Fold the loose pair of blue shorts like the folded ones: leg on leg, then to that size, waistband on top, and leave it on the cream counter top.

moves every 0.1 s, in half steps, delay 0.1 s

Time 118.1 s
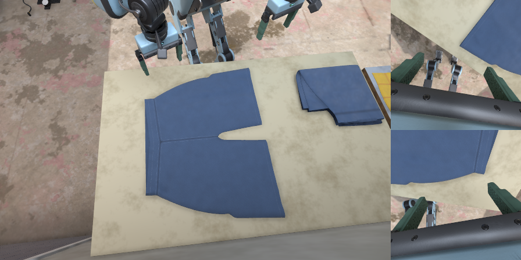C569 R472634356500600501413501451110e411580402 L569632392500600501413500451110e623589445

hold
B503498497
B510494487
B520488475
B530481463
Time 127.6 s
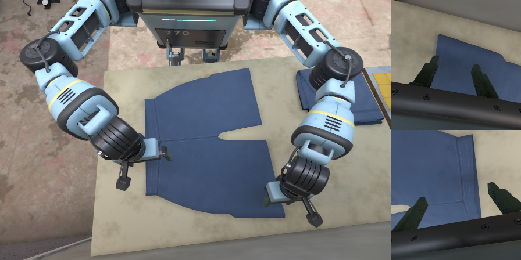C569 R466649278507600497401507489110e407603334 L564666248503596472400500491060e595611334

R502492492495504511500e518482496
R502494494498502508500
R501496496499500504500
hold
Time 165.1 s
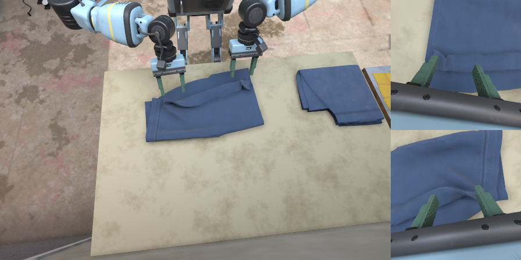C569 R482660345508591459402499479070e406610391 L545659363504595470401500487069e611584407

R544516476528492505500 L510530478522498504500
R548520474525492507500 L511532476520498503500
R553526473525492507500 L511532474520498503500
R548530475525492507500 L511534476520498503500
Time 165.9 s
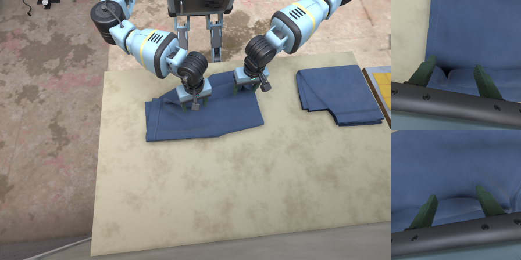C569 R501672336501600498405500468070e438615381 L549674354500600499401500483069e606597401

R506546500502500501500 L500536500
R502530501 L500524500
hold
R500500500
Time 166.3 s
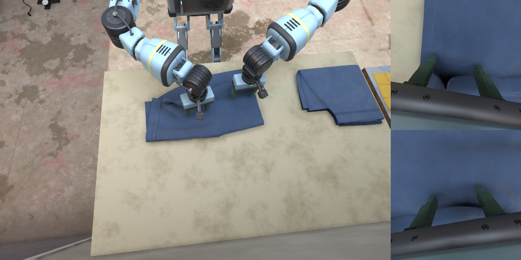C569 R502679336500600500406500467070e439618381 L549680354500600500401500483069e606600400

hold
R500502500 L500500500
R499508504 L499508504
R496516509 L499516510
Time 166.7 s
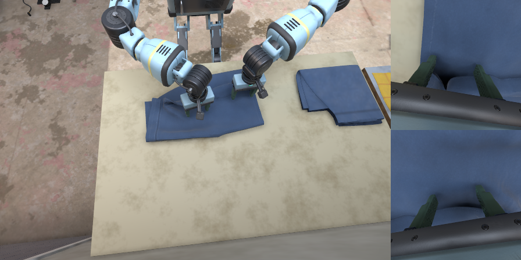C569 R502680336500600500406500467070e439618381 L549681354500600500401500483069e606600400

R494516515 L500516516
R494510521 L499510520
R493504525 L497504526
R490502530 L498502531
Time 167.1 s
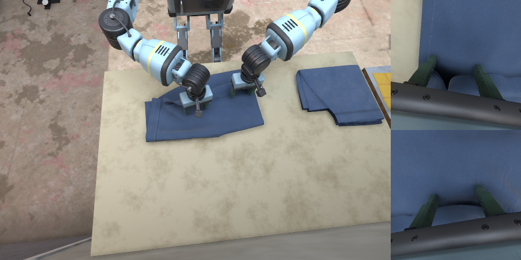C569 R501682340500600500406500467070e435620382 L549683359500600500401500483069e608600401

R489500534 L499500535
R489500534 L499500537
R489500534e474492504 L499500535500502500500
R488500536 L499500535
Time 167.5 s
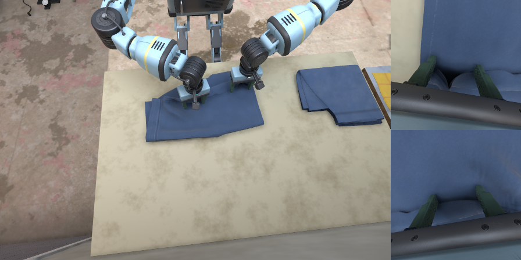C569 R498682348500600500406500467070e429620383 L549683367500600500401500484069e611599403

R489500534 L499500537e511490507
R489500534e489498501 L497500536e507488506
R489500532e478500505 L498500532502502501500
R489500532e478502505 L500500531
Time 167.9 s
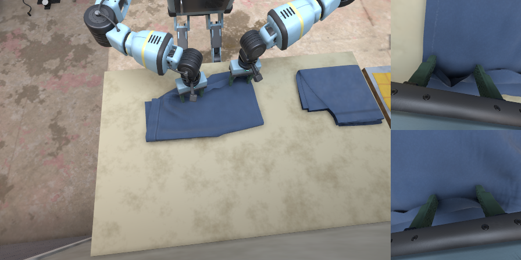C569 R496682355500600500406500467070e424619384 L548683374500600500401500485069e613598404

R490498528e484502504 L500498531
R491498527 L499498529
R491500525 L499502527
R495500519 L501500521500502500500
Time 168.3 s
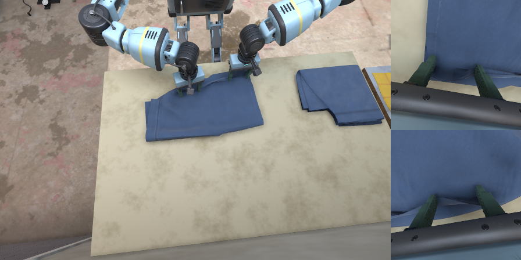C569 R494682361500600500406500467070e420619385 L548683381500600500401500485069e614597405

R497500512 L501500511
hold
hold
hold
hold
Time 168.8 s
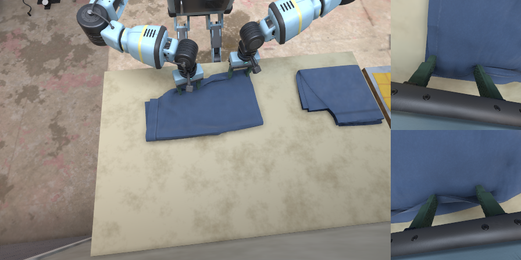C569 R493682363500600500406500467070e419619385 L548683382500600500401500485069e615597406

hold
R497500510 L499500510
R494498521 L499498520
R490498528 L501498527
R490496530 L501498529
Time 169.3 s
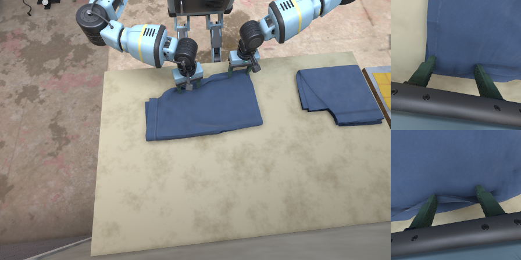C569 R492682366501600500406501467070e417619386 L548683385500600500401500485069e616597407

R489496532 L500496531e505488505
R490496537 L500496533
R489496543 L498496539500502500500
R488496544 L499496541
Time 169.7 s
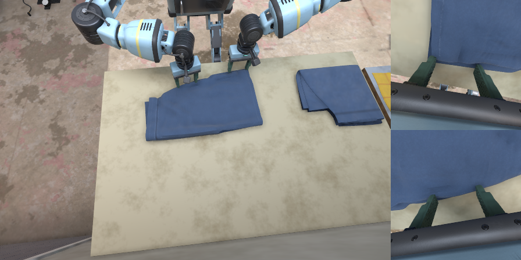C569 R490681374500600500406500467070e413619388 L548682392500600500401500486069e617595408

R488494538e488488505 L500492531500502500500
R488492530e488488505 L499488520500502500500
R488484522500502500500 L499482512500502500500
R488478515500504500500 L500478508500502500500
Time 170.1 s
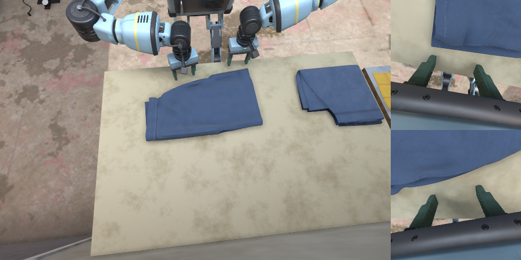C569 R487679381500600500406500467070e410618389 L548680398500600500401500487069e618593409

R489470510499506502500 L498470506
R490464508502506501500 L499464504500502500500
R489460503502504501500 L499464502500504500500
R487460501500504500500 L499464502
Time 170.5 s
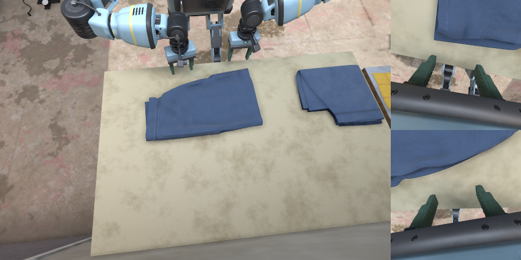C569 R485672383500600500404500471070e407614390 L547673399500600500401500489069e619590411

R490460499 L500464500e501474511
R490466499500502500500 L502468501502502499500
R494480498 L500480500
R499494498 L500494500500500500500
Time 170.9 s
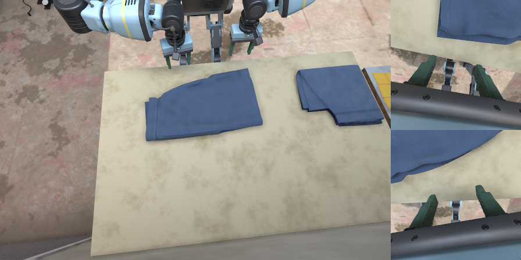C569 R482664383500600500404500473070e405611391 L548665399500600500400500491069e619585413

R501500498
hold
B501500499
B508497492
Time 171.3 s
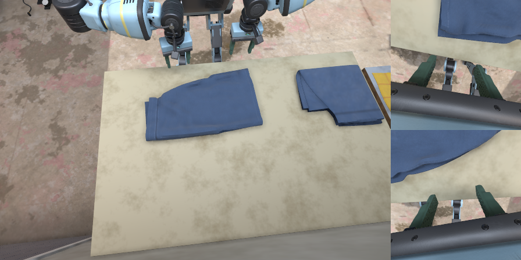C569 R482664383500600500404500473070e405611391 L547665399500600500400500491069e620585412

B521492480
B535487466
B546483457
B551481452
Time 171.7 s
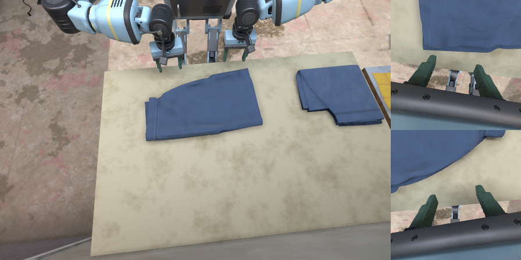C569 R469664372500600500402500482070e392611387 L535665382500600500400500500069e608585388

B549481453
B544483457
B534487467
B520493480
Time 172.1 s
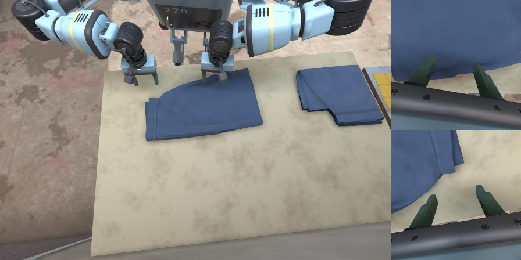C569 R448664357500600500400500495070e374611382 L515665359500600500401500513069e588585356

hold
hold
hold
hold
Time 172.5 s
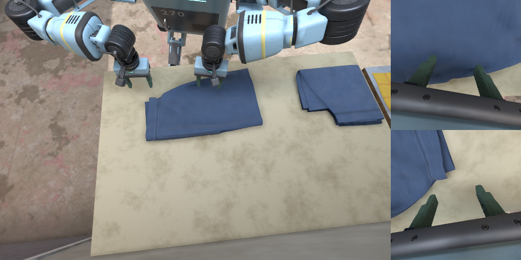C569 R447664357500600500400500496070e373611382 L514665358500600500401500514069e587585354

hold
hold
hold
R485494510500502500500 L483498493500498500500
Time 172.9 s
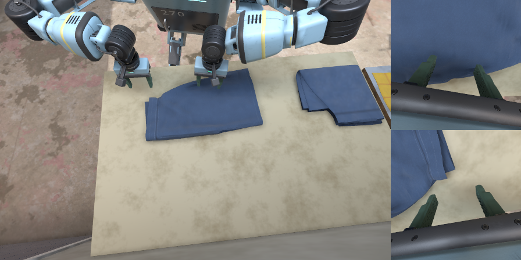C569 R446664357500600500400500496070e373611382 L513665358500600500401500514069e586585354

R469490517 L463498484501496498500
R457488522500504500500 L449498480501496498500
R454486525500504500500 L447496480501496498500
R453484529500504500500 L444496477498494499500
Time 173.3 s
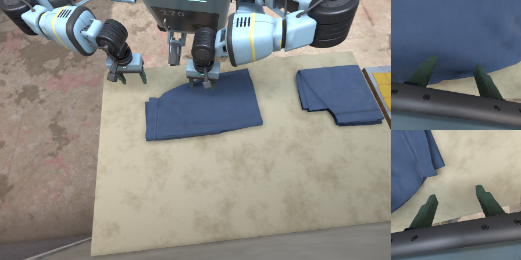C569 R438661361500600500400500499070e365610390 L504665354501600500401501511069e576585350

R449482530500506500500 L441498474498494499497e440498486
R442482532500506500500 L437498473501494498500e437498487
R440480532500506500500 L435498472501492498500e435504489
R439480534502506501500 L435498470499492498500e432504492
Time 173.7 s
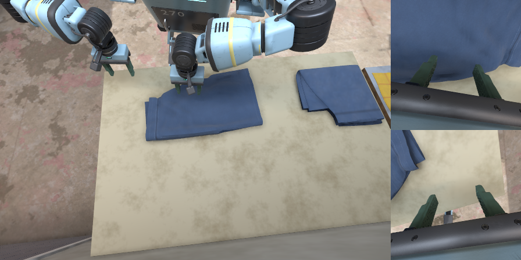C569 R426657368501600499400501503070e356608403 L490664348503600500400503505066e562586347

R439480536502506501500 L433500470499492498500e431506494
R439480536499506502500 L433500470501492498500e433510497
R437480535499506502500 L433500470501494498500
R439480534502504501500 L437500471498494499497
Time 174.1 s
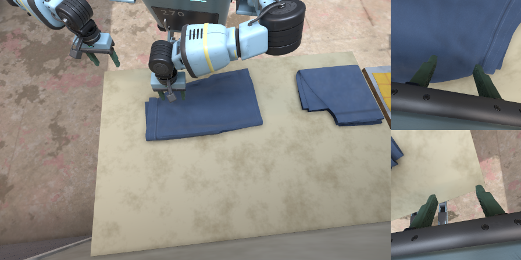C569 R412653376500600499400500508070e349608420 L475664341505600501400505500066e547588346

R441480534502506501500 L439500472498492499497
R444482533500506500500 L443510473499494498500
R444482531500504500500 L445520475501494498500
R449484528500504500500 L450526477501494498500
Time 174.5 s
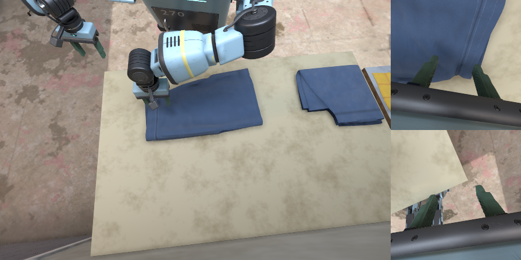C569 R399649383500600500401500511070e346608437 L462666335506600501400507495063e533593347

R454484525500506500500 L456530478499494498500
R459486522 L461528482
R466488520501504502500 L467524483498496499500
R478494513 L480516489
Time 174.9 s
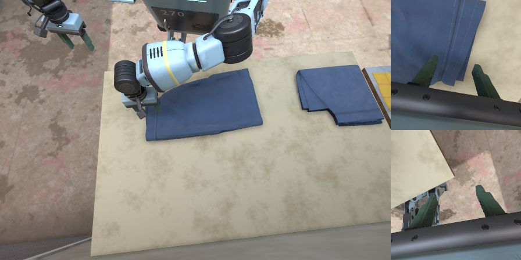C569 R390645388500600500401500515070e345609448 L454672331508600501401508491063e522599349

R493498504500500500500
hold
hold
L502510501
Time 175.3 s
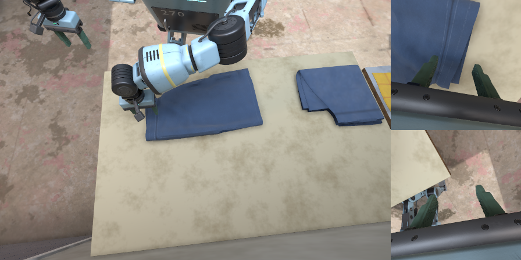C569 R389645388500600500401500515070e345609450 L453673330508600500401508491063e521600350

L502522501
L502532501
L502532501
L504530501
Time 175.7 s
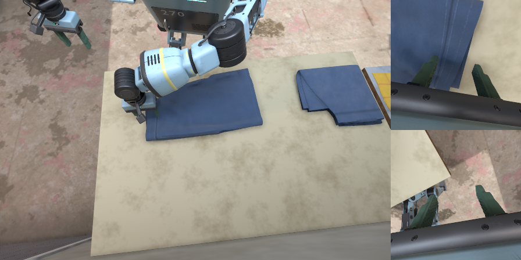C569 R389645388500600500401500515070e345609450 L453679330508600500401508491063e521603349

L504526501
L502514499
hold
L500500500
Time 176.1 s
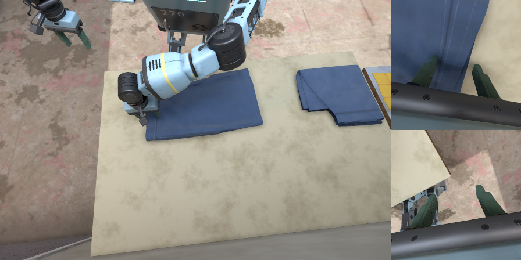C569 R389645388500600500401500515070e345609450 L454682330508600500401508491063e521605349

hold
L500502500
L500506500
L500510500
L500508500
hold
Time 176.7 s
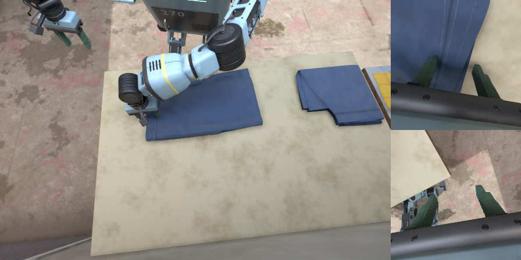C569 R389645388500600500401500515070e345609450 L454684330508600500401508491063e521606349

hold
L500502500
L500504500
hold
hold
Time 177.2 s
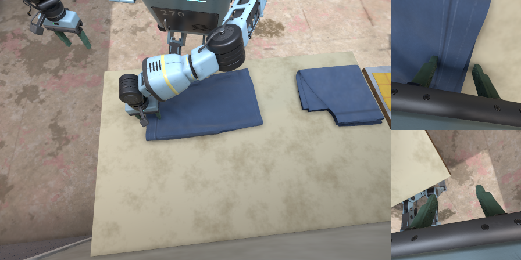C569 R389645388500600500401500515070e345609450 L454684330508600500401508491063e521606349

hold
L500502500
L500504500
L500504500
hold
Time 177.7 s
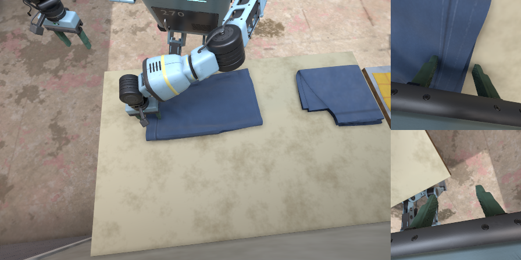C569 R389645388500600500401500515070e345609450 L454685330508600500401508491063e521607349

hold
L500504500
L500506500
hold
hold
L500506500
L500508500
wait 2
L502508501502500501496e500498500
L504508501502500501490
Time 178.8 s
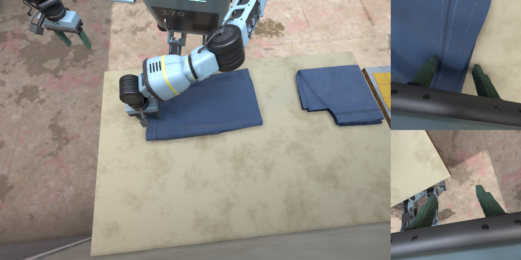C569 R389645388500600500401500515070e345609450 L454685330508600501401508491059e521606349

L506508500
L506508500500500500494
L508508500
L506508502500500500495
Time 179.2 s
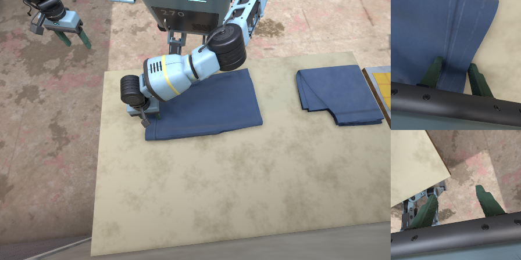C569 R389645388500600500401500515070e345609450 L455685330508600501401508491047e522606349

L506508502
L506508502500500500494
L508508500
L506510500499500502495
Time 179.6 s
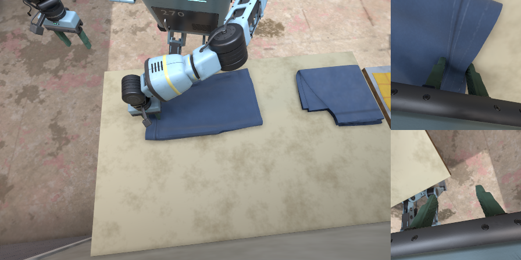C569 R389645388500600500401500515070e345609450 L457685330509600501401509491037e523605349

L508510502500500500500
L506510502500500500494
L508510500
L506510502502500501494
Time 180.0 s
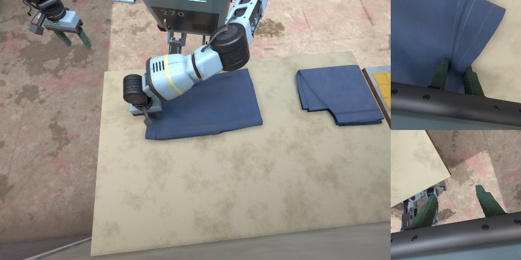C569 R389645388500600500401500515070e345609450 L458685331509600500401509490026e524605348

L508510500
L508512500501500498493
L508512502
L508512502501500498493
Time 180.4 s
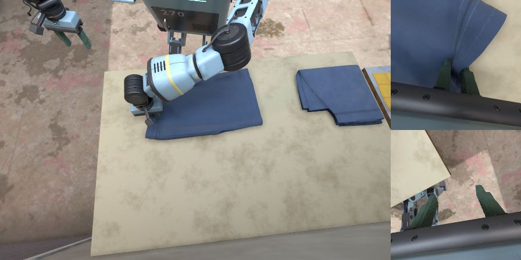C569 R389645389500600500401500515070e345609450 L459685331510599500401510490017e524605348

L510512501
L510514503502500499493
hold
L506516502501500498494
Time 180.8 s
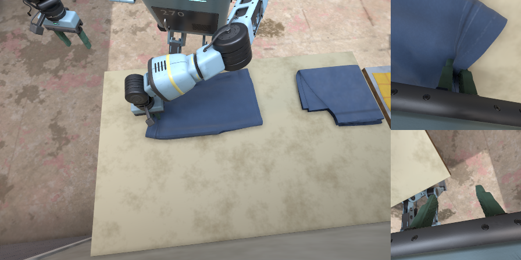C569 R389645389500600500401500515070e345609450 L460684331510599501401510490012e525604348

L506516502501500496494
L506516502501502496494
hold
hold
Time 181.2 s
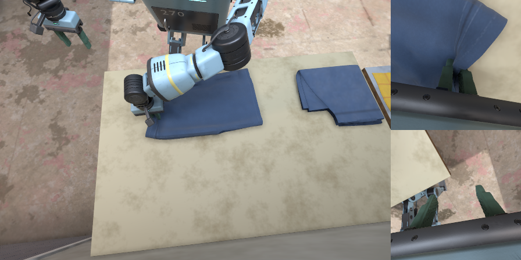C569 R389645389500600500401500515070e345609450 L460684331512599501401512491011e524604348

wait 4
L510500503
L516486502501500498500
L520474501501500496495
L522468504
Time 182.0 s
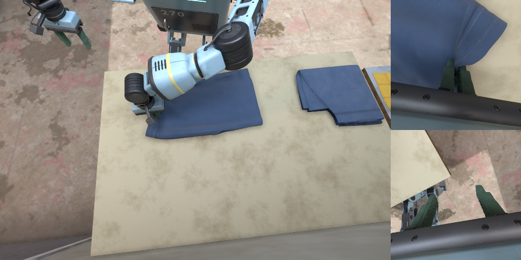C569 R389645388500600500401500515070e345609450 L462682331513599501401513491007e526602347

L526462503
L530460504501500498500
L534462503
L538462504501500498500
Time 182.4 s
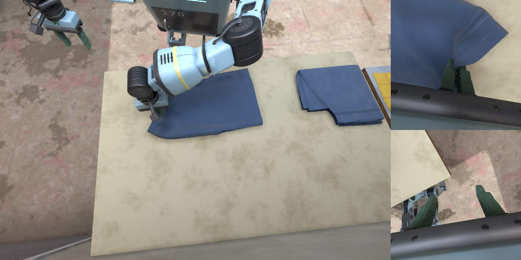C569 R389645388500600500401500515070e345609450 L468674332514599501401514491006e533596346

L543460503
L542458505e543462501
L542456505
L545456504499500502500
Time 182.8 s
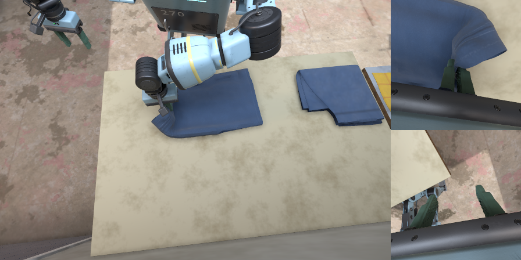C569 R389645388500600500401500515070e345609450 L477665332515599501401515491006e543588346

L547458504501500504500
L547456504501500504500
L547454504
L547454504499500504500
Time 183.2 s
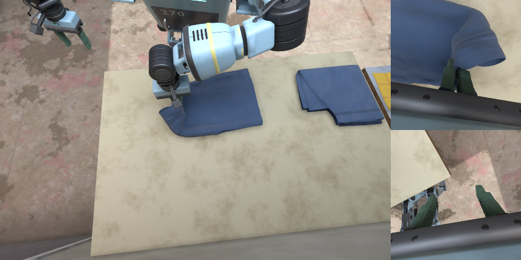C569 R389645388500600500401500515070e346609450 L487655333512599501401512491006e556582348

L546454506500498506500
L547454504500498506500e559476518
L543452503500500506500e555476521
L542452505500500506500e556480521
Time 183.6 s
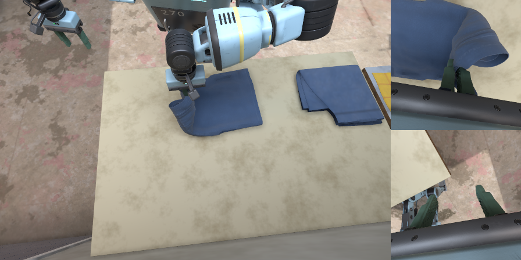C569 R389645388500600500401500515070e345609450 L497645334507600500401507490006e569577351

L542454505498500506500
L543460503500500506500
L543466503500500508500
L542472505500500508500
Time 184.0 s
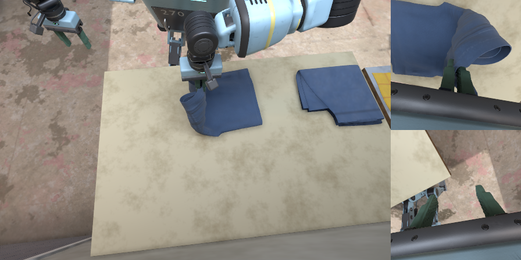C569 R389645388500600500401500515070e345609450 L507635335502600500400502490006e582575356

R500500500 L540476504499500510500
L541480503499500512500
L541484503499500510500
L538486504499500510500
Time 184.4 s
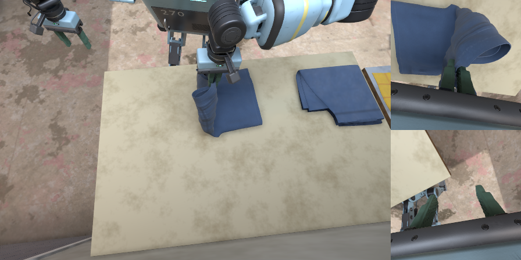C569 R389645388500600500401500515070e345609450 L516630336493600499401493490006e594577361

L536488503499500510500
L532490502500500508500e543526518
L520494501501500504500e527522509
hold
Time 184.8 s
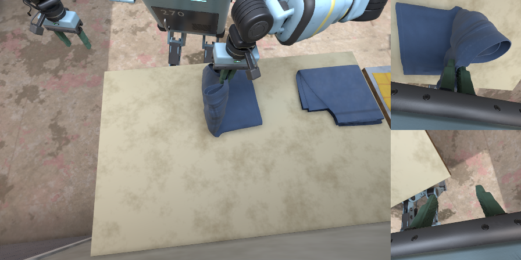C569 R389645388500600500401500515070e345609450 L523628337486599499401486490006e603582365

L500500500500500500500
L498500501
hold
L500500500
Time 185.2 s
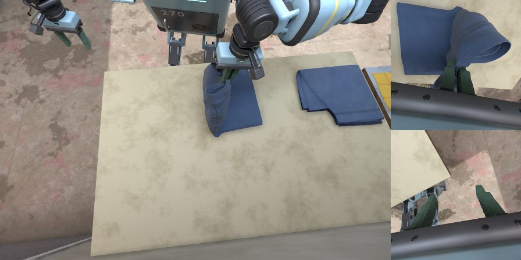C569 R389645388500600500401500515070e345609450 L523628337486599499401486490006e603582365

hold
hold
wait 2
L512504501498500506500
L522510502499500510500
